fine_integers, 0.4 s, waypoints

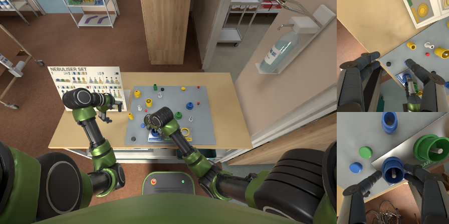R 401 81 880, -2 -4 -100, -45 -89 4, 47, tips 0 -32 145, 12 32 147, -12 31 146. L 445 293 997, 0 0 -100, 77 -64 0, 56, tips 0 37 145, 12 -36 147, -12 -36 147. Base. Head 0 60. Camera 99 1 1632, 50 0 -87, 0 -100 0
40057,8075,88026,30180,-7171,-134,4666,0,-3236,14524,1152,3168,14680,-1152,3112,14629,44489,29343,99749,28419,13314,-12,5587,0,3720,14522,1151,-3577,14660,-1152,-3577,14660,0,0,0,-4,10502

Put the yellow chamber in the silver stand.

42360,8693,91992,30324,-7212,-117,5409,0,-3679,14523,1151,3593,14677,-1152,3589,14625,44495,29287,99742,28424,13316,-5,5610,0,3727,14517,1151,-3576,14691,-1152,-3576,14691,15,67,2,-16,10503
